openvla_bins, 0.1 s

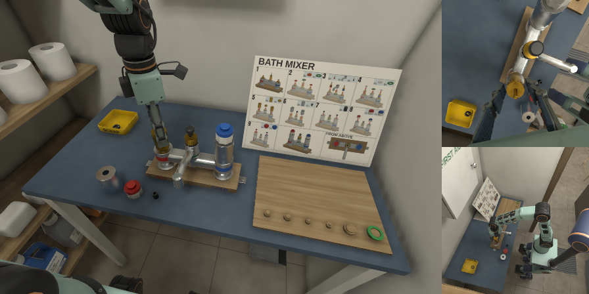R -168 -39 566, -1 70 71, 42 65 -64, 53. Base. Camera 528, 2 -70 -71

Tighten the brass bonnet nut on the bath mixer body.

128 128 128 128 128 128 25 128 128 128
